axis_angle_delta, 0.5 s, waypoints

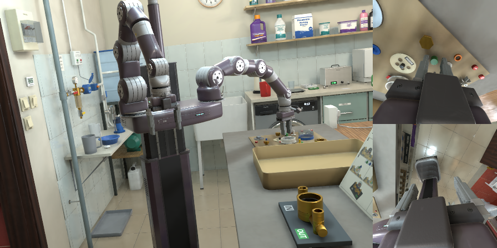R 310 -159 1133, 0 0 -100, 0 -100 0, 94. L -33 713 891, 0 0 -100, -3 100 0, 32. Base. Camera 1479 -624 1394, -89 42 -20, 44 89 -11

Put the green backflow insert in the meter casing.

right position: 0.0 0.0 0.0
left position: 0.0 -0.1 -0.1; rotation: -0.20 -0.01 -0.98 0.1; gripper: 0.9
base: 0.0 0.0 0.0
